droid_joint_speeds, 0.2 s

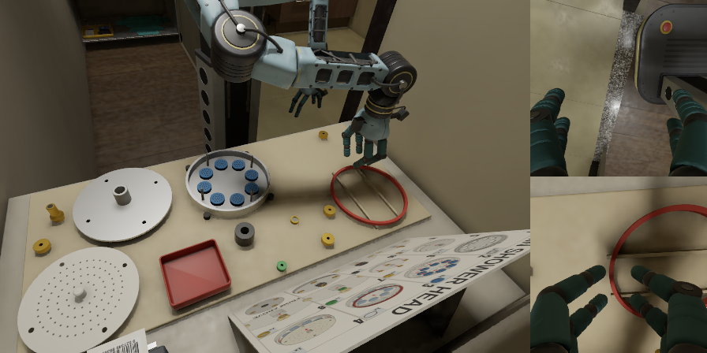R joints 57 7 -78 72 57 -86 78, 467 15 871, 0 0 -100, 97 -26 0, 26, tips 19 -21 131, 19 21 131, -19 21 131, -19 -21 131. L joints -61 32 -14 98 5 -32 120, 0 311 639, 0 0 -100, 0 -100 0, 112, tips 19 66 131, 19 -66 131, -19 -66 131, -19 66 131. Torso joints 782. Base. Camera 743 -527 1358, -52 45 -73, 59 80 8

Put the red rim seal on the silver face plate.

[0.10, 0.36, -0.10, 0.19, 0.19, 0.10, -1.69, 0.77, 0.000, 0.000, 0.000, 0.000, 0.000, 0.000, 0.000, 0.000, 0.000, 0.000, 0.000, 0.000, 0.00, 0.01, 0.00, -0.01, 0.01, 0.01, 0.00, 0.00, 0.000, 0.000, 0.000, 0.000, 0.000, 0.000, 0.000, 0.000, 0.000, 0.000, 0.000, 0.000, 0.000, 0.000, 0.000, 0.00]
